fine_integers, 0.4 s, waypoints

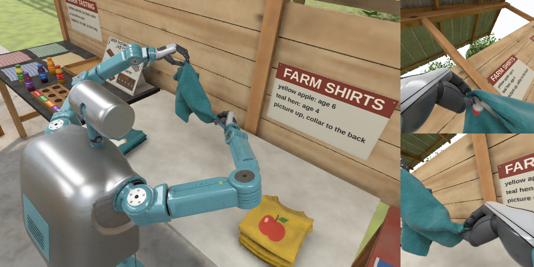R 659 -78 229, 9 87 -48, 96 5 28, 0, tips 16 43 122, 21 56 125, 5 56 124. L 659 123 432, 65 -43 -63, -53 35 -77, 0, tips 17 -42 122, 21 -58 125, 4 -56 124. Base. Camera -168 -683 906, 61 52 -60, 67 -74 4
65884,-7833,22882,-14426,-18035,-11550,0,1554,4253,12214,2070,5618,12479,461,5552,12387,65925,12311,43189,-11956,22196,-10535,8,1691,-4203,12212,2142,-5798,12493,378,-5624,12422,0,0,0

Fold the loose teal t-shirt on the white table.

65914,-10118,27632,-15304,-20012,-11355,0,1684,5670,11605,2004,4460,12029,401,5241,12269,65894,13618,41972,-12311,22408,-10049,0,1704,-5515,11690,2040,-4505,11981,414,-5148,12200,1,48,2
